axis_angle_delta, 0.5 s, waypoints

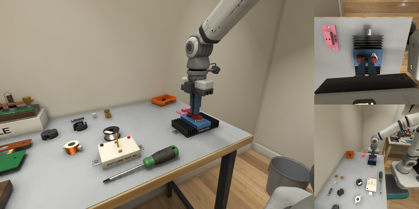R 449 -80 887, 1 0 -100, -99 11 -1, 8. Base. Camera 128 344 1107, 74 -57 -35, -62 -78 -3

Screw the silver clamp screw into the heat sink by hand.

position: 0.1 0.0 0.0; rotation: 0.01 0.00 -1.00 65.5; gripper: 0.0
